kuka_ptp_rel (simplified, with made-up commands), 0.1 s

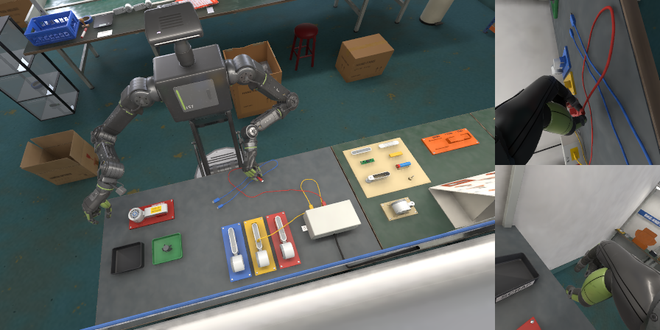R joints 3 57 1 120 5 -89 77, 454 -497 167, 33 -23 -92, 48 -80 37, 16, tips 15 25 124, 15 69 125, 6 43 74, -10 40 66, -22 40 59. L joints 1 45 -44 135 -16 -63 -5, 389 181 48, 62 44 -65, -58 82 1, 1, tips 15 -36 125, 16 -59 125, 7 -44 63, -10 -42 57, -22 -42 51. Torso joints 434. Base. Camera 865 85 1043, -49 5 -87, 24 97 -7

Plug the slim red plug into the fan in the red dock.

R: GRIP(15.4)
L: PTP_REL {A1 0.08, A2 -0.40, A3 0.68, A4 0.10, A5 0.15, A6 -0.31, A7 0.70}
L: GRIP(0.0)
